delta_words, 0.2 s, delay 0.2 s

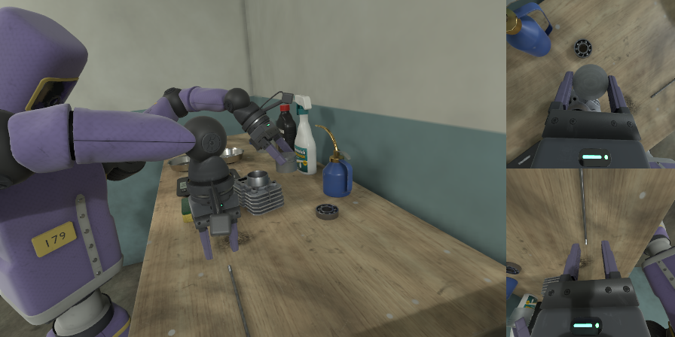R -78 253 358, -1 100 0, -93 -1 -36, 32. L 59 188 609, 58 76 -29, -45 0 -89, 51. Camera 345, -3 33 94, 99 10 0

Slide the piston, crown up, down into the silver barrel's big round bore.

R right 10 down 35 away 8 cw 6 L left 66 down 4 away 49 tipaway 1 cw 3 close 10
